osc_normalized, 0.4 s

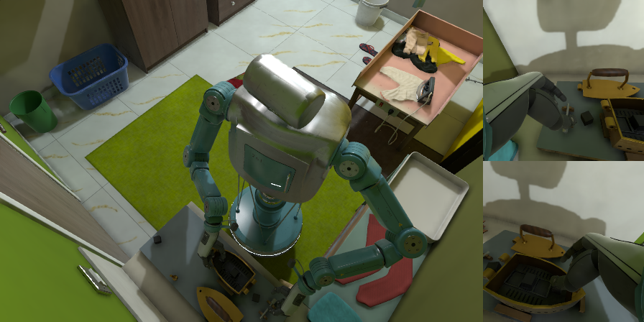R 472 -6 123, 13 50 -86, 96 -29 -2, 22, tips 15 21 124, 16 73 125, 7 44 71. L 483 232 123, 17 -54 -82, -96 -29 0, 22, tips 15 -21 124, 15 -73 126, 6 -43 75. Base. Camera 621 179 1274, -42 -25 -87, -52 86 1

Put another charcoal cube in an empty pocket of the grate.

[0.051, -0.554, 0.072, -0.116, 0.074, -0.214, 0.52, 0.000, 0.000, 0.000, 0.000, 0.000, 0.000, 0.000, 0.001, 0.006, 0.000, 0.000, 0.000, 0.000, 0.000, 0.000, 0.53, 0.000, 0.000, 0.000, 0.000, 0.000, 0.000, 0.000, 0.000, 0.000, 0.000, 0.000, 0.000]
